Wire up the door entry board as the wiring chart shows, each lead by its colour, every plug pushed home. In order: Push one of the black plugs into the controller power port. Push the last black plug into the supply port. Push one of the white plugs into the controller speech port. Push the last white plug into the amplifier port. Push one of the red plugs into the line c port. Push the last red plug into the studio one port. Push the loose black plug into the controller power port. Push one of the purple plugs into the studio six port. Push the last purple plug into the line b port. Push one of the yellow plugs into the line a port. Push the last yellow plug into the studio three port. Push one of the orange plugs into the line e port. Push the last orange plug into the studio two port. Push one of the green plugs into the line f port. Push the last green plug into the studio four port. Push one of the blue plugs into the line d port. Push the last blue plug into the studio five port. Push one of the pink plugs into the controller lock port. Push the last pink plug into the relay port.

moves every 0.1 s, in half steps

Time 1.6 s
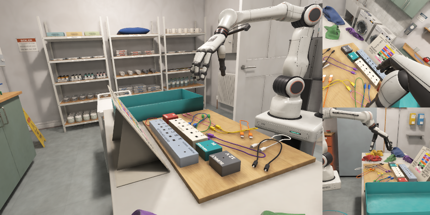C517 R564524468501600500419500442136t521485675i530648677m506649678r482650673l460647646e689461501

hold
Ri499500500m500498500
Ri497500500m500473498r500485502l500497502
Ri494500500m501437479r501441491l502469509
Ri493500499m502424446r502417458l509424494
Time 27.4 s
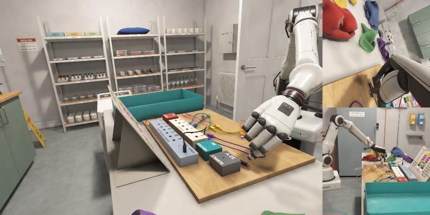C517 R572578378456587523441491420008t522545676i522587678m509562606r486557594l470555584e661468469

R470512501500498500500
R476514503500496500500
R484518504
R493516502
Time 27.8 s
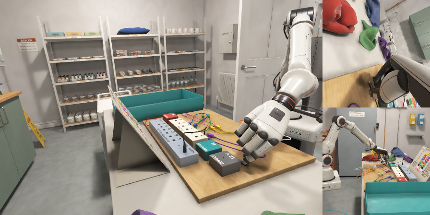C517 R568582377456587523443492419008t521546676i522587678m509562606r486557594l470555584e658470467

R498514501498500501500
R499512502
R501508502
hold
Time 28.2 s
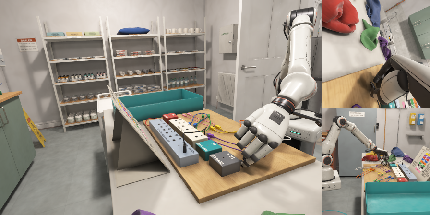C517 R568584377455587522443491419008t520546676i522587678m509562606r486557594l470555584e657471466

hold
R499502504t502502500i500498500
Rt501504500i500496500
Ri500496500
Rt501505500i500495500
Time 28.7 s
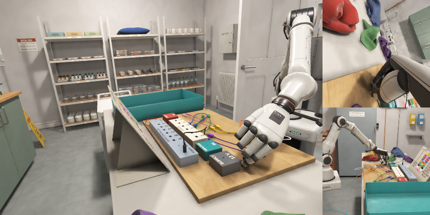C517 R568584377456587522443491419005t520547677i522584678m509562606r486557594l470555584e657471466

Rt502505500i501495500
Rt502506500i501495500
Rt502506500i500501500
Rt502507500i500502500
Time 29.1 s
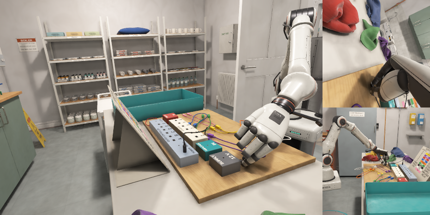C517 R568584377456587522443491419000t520549677i523580678m509562606r486557594l470555584e657471466

Rt502504499i500497500
Rt502509497i501491498m500499497r500500498l500501499
Rm500499495r500500496l500501497
Rt502509498i501492498r500500496l500500497
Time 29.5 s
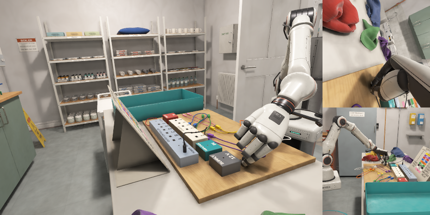C517 R568584377455587522442491419000t519552677i523578678m509562603r486557592l470556583e657471466

Ri501493498m500500496r500501496l500501497
Rm500501497l500501497
Rr499501498
hold
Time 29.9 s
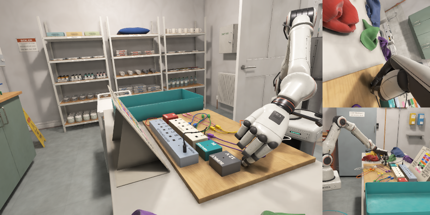C517 R568584377455587522443491419000t519552677i523578678m509562599r486558588l469557579e657471466

hold
R507500504500508500500
R513498506500518500500
R522498509500530500500
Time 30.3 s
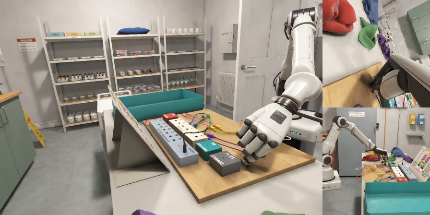C517 R569583378457587525435490424000t520557676i523578678m509562599r486558587l469557579e658471465

R530502511500538500500t501504499i501493498m500500499
R536504511502542501500t500501500i501493498
R536508511502540499500t501503499i501493498r500501499
R531510509503532497500t501505498i501491497m500500499r500501498l501500499
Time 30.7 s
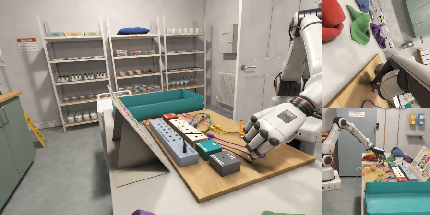C517 R576582380466587536416489447000t521560675i523579679m509562598r486558587l469557579e660473459

R522510509503522497500
R514510508t501499500i501495498m500500501r500500501l501500501
Rt500490501i500502499m500500503r500500503l500500502
Rt500486502i499508500m499502505r500501505l500500504
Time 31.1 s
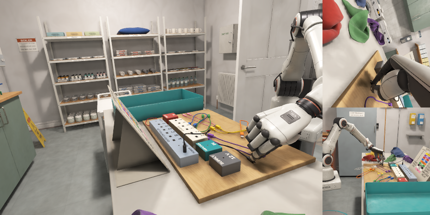C517 R578583381468587538413490452000t522555675i523581678m509563600r486559588l469557580e660474457

Ri499508499m500500503r500500503
Rt500494501i499507500m500500503r500500503l500500502
Rr500499502l500499502
Rt500499500i500503500m500499502r500499502
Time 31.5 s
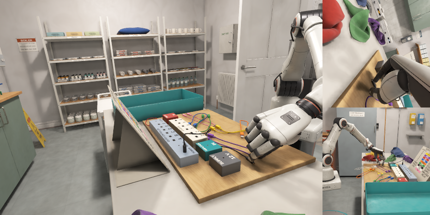C517 R578583381469587539413490452009t521546677i522590678m509563604r486558592l469556583e660474457

R503502503l501499501
R511496499m500499501r500499501l501499501
R518486495i500499500
R528474492i500498500
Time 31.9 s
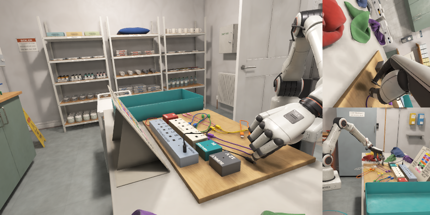C517 R581581380469587539413491452009t521546677i522590678m509562605r486557593l470555585e661474457

R533466489i500498500
R528472492i500498500
R516480495
R509490499
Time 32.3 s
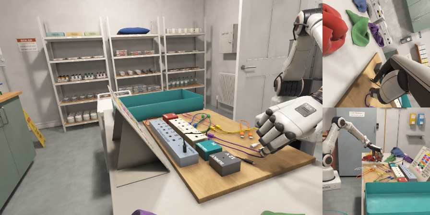C517 R586576378469587539413491452008t521546677i522588678m509562605r486557594l470555585e663473459

hold
hold
R499498502
R499494502
R499480502
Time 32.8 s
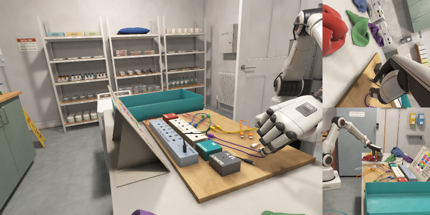C517 R586576378470587539413491452008t521546677i522588678m509562605r486557594l470555585e664473459

R499462502
R499444502500502500500
R499434502
R501434502
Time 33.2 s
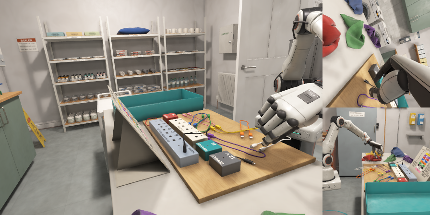C517 R586565378470587539412491453008t521546677i522588678m509562605r486557594l470555585e665471462

R501440502
R501452502
R501466502
R501482504
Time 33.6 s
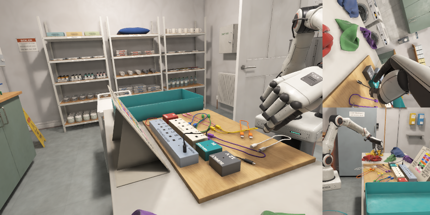C517 R586555378470587539412491453008t521546677i522588678m509562605r486557594l470555585e666469465

hold
hold
hold
Rt500498500i500503501
Rt499485503i498518504
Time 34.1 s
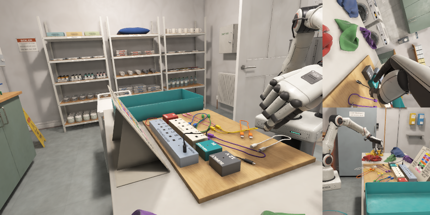C517 R586554378470587540412491453009t521545677i522589678m509562605r486557594l470555585e666469465

Rt499464503i498534503
Rt500452500i499548498
Rt501457496i501539495
Rt501474495i502523495
